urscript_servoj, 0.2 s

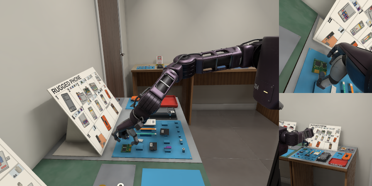R joints 85 -4 -109 63 55 -68 94, 597 92 23, 0 1 -100, 98 -22 0, 30, tips 13 10 91, 13 69 91, 6 36 62, -8 34 56, -18 33 50. Torso joints 618. Base. Camera 432 606 411, 18 -93 -32, -98 -18 -4
servoj([1.4754, -0.0630, -1.9106, 1.0933, 0.9527, -1.1826, 1.6393])
rq_move(161)
set_thumb([0.013, 0.010, 0.091])
set_index([0.013, 0.069, 0.091])
set_middle([0.006, 0.036, 0.062])
set_ring([-0.008, 0.034, 0.056])
set_little([-0.018, 0.033, 0.050])
set_torso([0.618])
set_base([0.000, 0.000, 0.0000])

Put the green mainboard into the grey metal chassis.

servoj([1.4207, -0.0668, -1.8604, 1.0656, 0.8839, -1.1950, 1.6198])
set_thumb([0.012, 0.010, 0.090])
set_ring([-0.008, 0.033, 0.056])
set_base([0.000, 0.000, 0.0001])
